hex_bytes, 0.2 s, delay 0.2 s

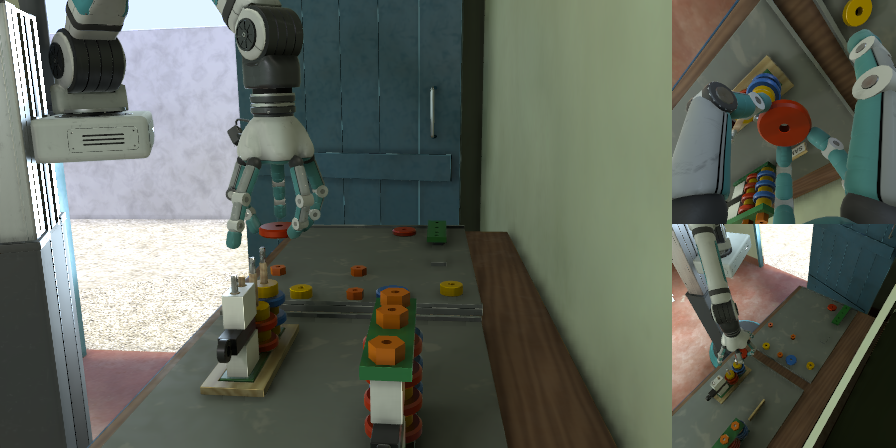R -84 186 846, 0 100 0, 97 0 -24, 52, tips 0 -34 146, 89 -29 145, 20 28 146, -19 27 146, -89 -29 145. Base. Camera 358, -1 22 98, 100 3 0

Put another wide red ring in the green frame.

6AC7D97FB800800800C47800800800800800800800800800800800800800800800800800800
